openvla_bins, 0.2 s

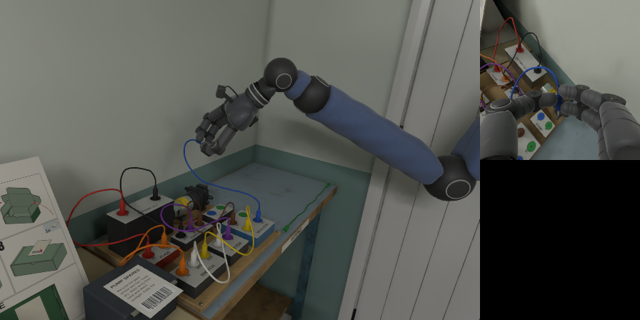R -98 -39 835, -73 59 35, -14 -62 77, 3, tips 0 -16 158, 15 7 160, -15 12 159. Base. Camera 1304, 8 -94 -33

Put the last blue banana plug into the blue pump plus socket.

123 160 146 112 137 147 0 128 128 128 128 128 128 128 128 128 128 128 128
